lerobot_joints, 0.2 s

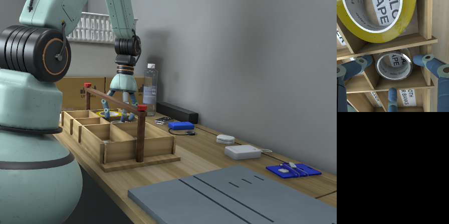R joints -14 20 118 -5 41 85, 349 93 76, -15 -5 -99, 40 -92 -2, 81, tips 0 -48 147, 42 24 147, -42 24 146. Torso joints 199. Base. Camera -459 -660 325, 81 55 -20, 57 -82 6
{"j1.pos": -14.4, "j2.pos": 20.0, "j3.pos": 117.9, "j4.pos": -4.8, "j5.pos": 40.9, "j6.pos": 84.6, "grip.pos": 57, "thumb_x.pos": 0.0, "thumb_y.pos": -48.5, "thumb_z.pos": 146.7, "index_x.pos": 42.1, "index_y.pos": 24.1, "index_z.pos": 147.1, "middle_x.pos": -42.3, "middle_y.pos": 24.0, "middle_z.pos": 146.4, "t1.pos": 198.7, "forward.pos": 0.0, "left.pos": 0.0, "turn_left.pos": 0.0}

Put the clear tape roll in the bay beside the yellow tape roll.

{"j1.pos": -14.3, "j2.pos": 20.1, "j3.pos": 118.0, "j4.pos": -4.8, "j5.pos": 40.7, "j6.pos": 84.5, "grip.pos": 58, "thumb_x.pos": 0.0, "thumb_y.pos": -48.1, "thumb_z.pos": 146.6, "index_x.pos": 42.0, "index_y.pos": 23.9, "index_z.pos": 146.9, "middle_x.pos": -44.7, "middle_y.pos": 26.5, "middle_z.pos": 146.9, "t1.pos": 198.7, "forward.pos": -0.1, "left.pos": -0.1, "turn_left.pos": 0.0}
